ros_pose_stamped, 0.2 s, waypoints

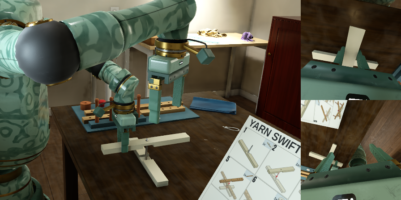R 419 -379 317, 0 0 -100, -66 -75 1, 110. L 382 -79 73, 1 0 -100, -10 100 0, 35. Base. Camera 194 -1036 585, 26 90 -34, 97 -25 5
right_pose: {position: {x: 0.4189, y: -0.3794, z: 0.3174}, orientation: {x: 0.935, y: -0.355, z: -0.001, w: 0.003}}
right_gripper: {position: 0.1100}
left_pose: {position: {x: 0.3825, y: -0.0792, z: 0.0731}, orientation: {x: -0.049, y: 0.999, z: 0.001, w: 0.004}}
left_gripper: {position: 0.0354}
base: {forward: 0.0000, left: 0.0000, turn_left: 0.000}

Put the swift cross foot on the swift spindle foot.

right_pose: {position: {x: 0.4189, y: -0.3792, z: 0.3175}, orientation: {x: 0.935, y: -0.355, z: -0.001, w: 0.003}}
left_pose: {position: {x: 0.3828, y: -0.0783, z: 0.0527}, orientation: {x: -0.049, y: 0.999, z: 0.000, w: 0.005}}
left_gripper: {position: 0.0267}
